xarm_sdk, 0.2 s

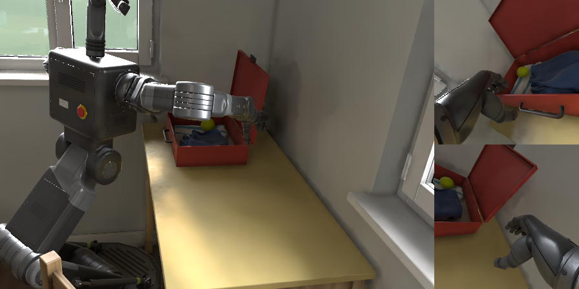R 361 -439 202, 30 5 -95, 94 13 30, 76, tips 15 1 125, 21 92 125, 4 92 126, -13 93 122, -28 94 107. L 371 29 138, 42 -4 -91, -90 7 -42, 60, tips 15 -10 124, 21 -84 126, 4 -84 125, -13 -84 122, -28 -87 109. Base. Camera -856 -1172 818, 73 53 -43, 62 -78 8
right.set_servo_cartesian([360.8, -439.3, 201.9, 162.3, -0.3, 98.0])
right.set_gripper_position(673)
right.move_thumb(15.1, 1.1, 124.7)
right.move_index(21.4, 92.3, 125.2)
right.move_middle(3.9, 91.8, 125.6)
right.move_ring(-12.7, 92.9, 121.8)
right.move_little(-27.6, 94.0, 107.4)
left.set_servo_cartesian([371.2, 28.7, 138.0, -155.0, -0.3, -94.3])
left.set_gripper_position(527)
left.move_thumb(14.8, -9.6, 124.5)
left.move_index(21.1, -84.4, 125.7)
left.move_middle(4.1, -83.9, 125.2)
left.move_ring(-12.7, -84.3, 121.6)
left.move_little(-27.8, -86.7, 109.2)
base.move(0.0, 0.0, 0.0)

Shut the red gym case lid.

right.set_servo_cartesian([363.7, -436.5, 201.8, 162.5, -0.2, 98.0])
right.set_gripper_position(671)
right.move_thumb(15.2, 1.0, 124.7)
right.move_index(21.4, 92.5, 125.2)
right.move_middle(3.9, 92.0, 125.6)
right.move_ring(-12.7, 93.1, 121.8)
right.move_little(-27.9, 93.8, 107.4)
left.set_servo_cartesian([373.9, 31.1, 136.8, -155.1, -0.4, -94.3])
left.set_gripper_position(525)
left.move_middle(3.9, -83.5, 125.3)
left.move_ring(-12.7, -84.4, 121.6)
left.move_little(-27.7, -86.7, 109.2)
base.move(-13.7, -16.0, -1.3)
